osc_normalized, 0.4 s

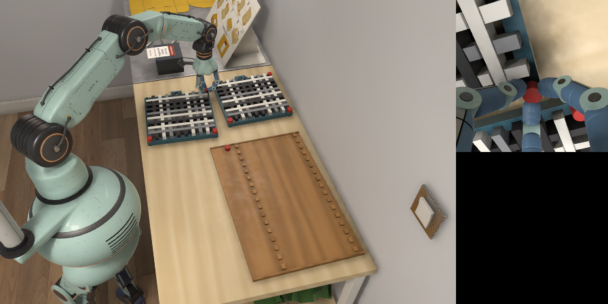R -87 -666 41, 0 0 -100, -5 -100 0, 13, tips 0 -15 146, 13 7 146, -12 7 146. Base. Camera -872 427 1073, 37 -59 -72, -85 -53 0

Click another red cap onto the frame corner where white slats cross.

[0.000, 0.000, 0.000, 0.000, 0.000, 0.000, 0.78, 0.000, -0.089, 0.039, 0.113, 0.071, 0.063, -0.099, 0.053, 0.052, 0.000, 0.000, 0.000]
